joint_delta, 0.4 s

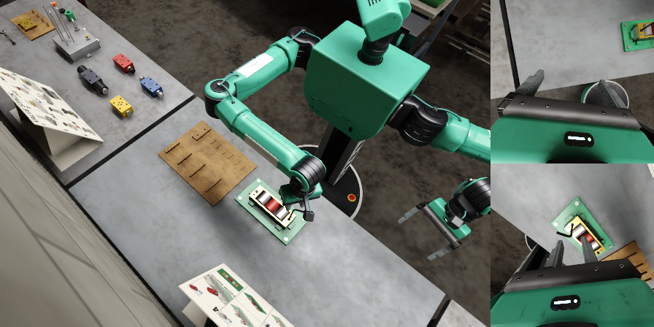R joints 95 3 -83 88 -85 97 28, 515 117 168, -1 0 -100, 85 -53 0, 36. L joints 99 113 -78 141 -83 75 11, 359 439 196, 49 -15 -86, -31 -95 -1, 110. Torso joints 601. Base. Camera 917 257 1084, -38 -33 -86, -69 72 2

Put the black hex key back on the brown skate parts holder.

R494500511506489509001500
